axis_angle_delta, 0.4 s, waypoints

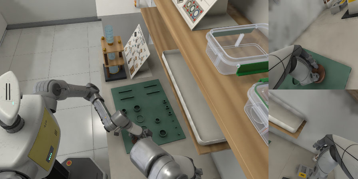R 657 -171 529, 0 0 -100, 100 0 0, 104, tips 9 -10 133, 25 112 135, 7 113 135, -11 113 131. L 533 162 42, 0 0 -100, -97 26 0, 14, tips 16 -34 135, 26 -62 136, 7 -65 135, -11 -44 71. Base. Camera 510 -342 1200, 1 62 -78, 100 -1 0

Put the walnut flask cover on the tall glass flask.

right position: 0.0 0.0 0.0
left position: 0.0 0.0 1.0; gripper: 0.0; thumb: 0.1 -1.0 -0.2; index: -0.1 0.2 -0.1; middle: 0.0 0.4 -0.1; ring: 0.0 0.0 -0.4
base: 0.0 0.0 0.0
